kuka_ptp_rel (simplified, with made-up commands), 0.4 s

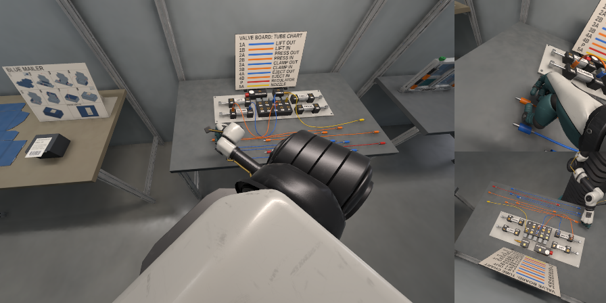R joints -12 19 107 1 -56 58, 412 -338 20, 23 26 -94, 76 -65 0, 10, tips 18 29 107, 18 65 108, 7 44 74, -10 40 66, -22 39 60. Torso joints 429. Base. Head -45 60. Camera 38 -51 695, 35 -35 -87, -71 -71 0

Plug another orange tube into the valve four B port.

PTP_REL {A1 0.65, A2 -1.56, A3 -4.00, A4 -1.51, A5 3.19, A6 0.18}
GRIP(10.6)
